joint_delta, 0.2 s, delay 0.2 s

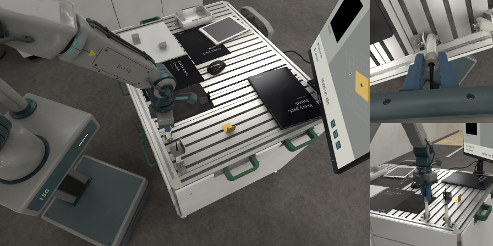R joints -20 34 21 113 -19 37 23, 433 277 119, -1 0 -100, 50 -87 0, 19. Torso joints 554. Camera 633 -35 723, -20 48 -85, 94 35 -2

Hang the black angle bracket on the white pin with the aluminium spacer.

R501502501490501508497527
